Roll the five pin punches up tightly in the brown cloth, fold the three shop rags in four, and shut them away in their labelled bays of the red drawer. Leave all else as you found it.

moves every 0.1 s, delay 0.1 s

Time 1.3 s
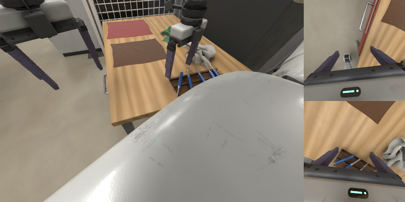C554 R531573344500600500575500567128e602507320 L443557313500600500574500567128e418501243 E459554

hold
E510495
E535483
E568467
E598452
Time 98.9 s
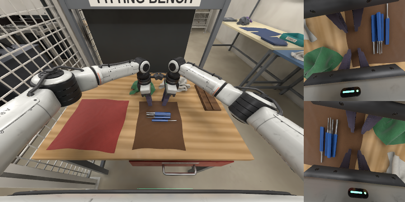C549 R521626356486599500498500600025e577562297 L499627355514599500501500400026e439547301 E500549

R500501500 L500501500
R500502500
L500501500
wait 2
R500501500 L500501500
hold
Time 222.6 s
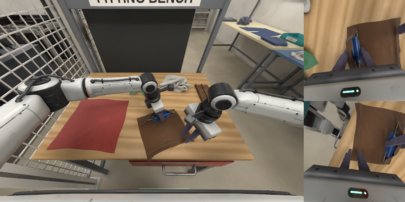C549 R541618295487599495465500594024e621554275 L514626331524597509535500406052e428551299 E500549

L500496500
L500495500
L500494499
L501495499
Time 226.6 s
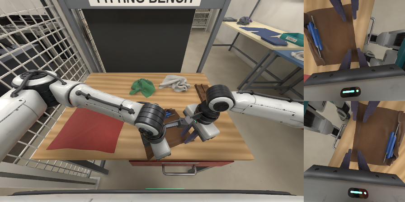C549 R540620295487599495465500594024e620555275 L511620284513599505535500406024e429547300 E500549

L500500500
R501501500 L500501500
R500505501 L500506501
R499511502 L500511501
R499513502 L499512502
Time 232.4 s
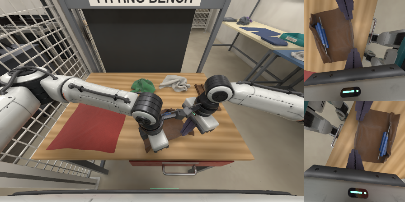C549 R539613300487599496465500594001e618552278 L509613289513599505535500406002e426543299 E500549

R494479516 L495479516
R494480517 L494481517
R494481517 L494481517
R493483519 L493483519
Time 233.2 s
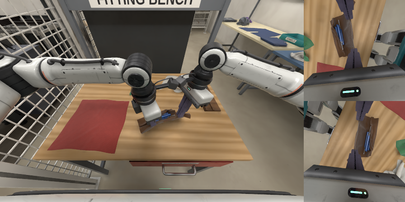C549 R533598316487599495465500594001e609547288 L503598304513599505535500406002e419535298 E500549

R491494525 L491494524
R491495526 L491496525
R491496524 L492496525
R492499522 L492499522
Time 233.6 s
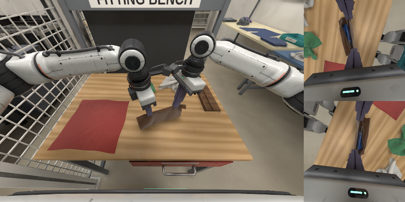C549 R529595326487599495465500594001e601545293 L499595315513599505535500406002e417534297 E500549

R493502521 L493502520
R493504520 L493504520
R493505519 L493505519
R493506519 L493507519
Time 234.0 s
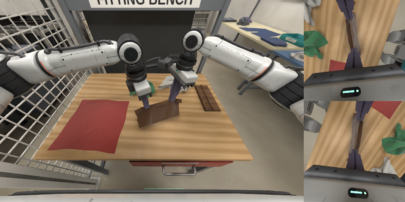C549 R526596336487599495465500594001e594544296 L495596325513599505535500406002e416535297 E500549

R493508519 L494508519
R494509519 L494509518
R494510518 L494510518
R494512516 L494512517
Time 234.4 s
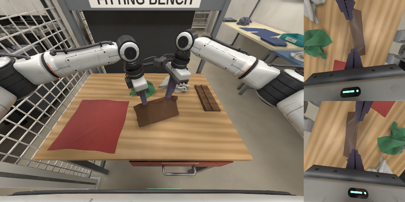C549 R523599344487599495465500594001e587545299 L492599333513599505535500406002e416537297 E500549

R494514515 L494514515
R495515515 L495515514
R495515514 L495515514
R496517512 L496517512e504504502
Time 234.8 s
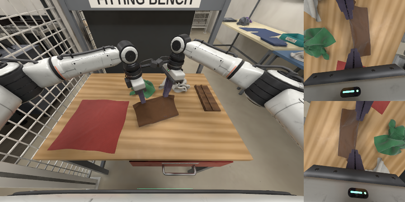C549 R520605351488599495465500594001e581546301 L490605340513599505535500406002e417540297 E500549

R497519510e491506502 L497519510
R497519509e492502501 L497518509
R496518509 L497519508
R498520506 L497521505
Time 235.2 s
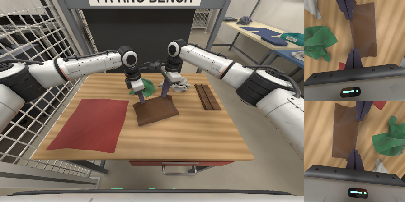C549 R519611356487599495465500594001e575547301 L488611345513599505535500406002e418541297 E500549

R499520503 L499520503
R500519502 L499519502
R500518502 L500517502
R499511502 L500510501
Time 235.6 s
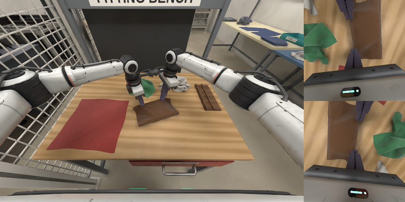C549 R518620358487599495465500594001e572551301 L487620346513599505535500406002e419546297 E500549

L500504500
hold
L500500500
hold
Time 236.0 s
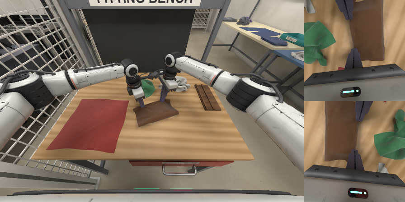C549 R518623358488599496465500594001e571552301 L487623347513599505535500406002e420547297 E500549

hold
R500502500 L499502501
R500505501 L499504502
R499506502 L499506502
R499505502500500500510 L499506502500500500510
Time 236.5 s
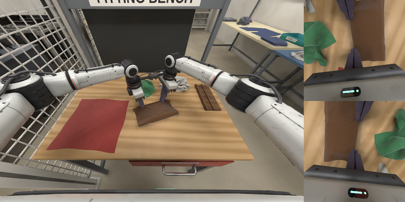C549 R518624358487599495465500594001e571553301 L487624347513599505535500406002e420548297 E500549

R500503502500500500508 L500503502500500500508
L500501501
R500500500 L500500500
hold
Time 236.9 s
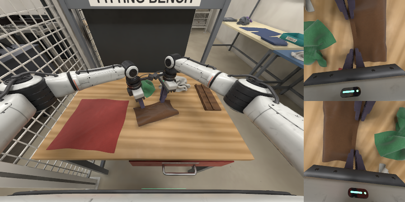C549 R518625359487599495465500594009e570553301 L487625348513599505535500406009e420549297 E500549

hold
R500500500500500500511 L500500500500500500511
hold
hold
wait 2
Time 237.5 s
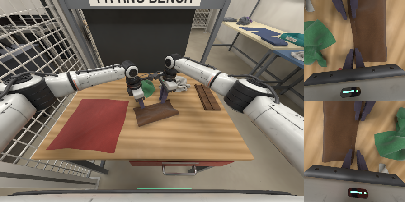C549 R518625359487599495465500594020e570553301 L487625348513599505535500406011e420549297 E500549

hold
hold
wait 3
R499493501500500501503 L500493501500500500503
R499486501500500501506 L500485501500500499506
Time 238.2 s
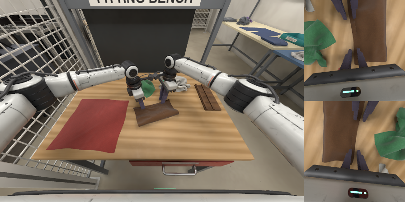C549 R518625359487599495465500594020e570553301 L487625348513599505535500406020e420549297 E500549

R500483501500500501500 L499482501
R500484499499500501518 L501484500501500499516
R501486488498500503500 L511487492501500498500
R502489475499500504512 L522489482501500496512
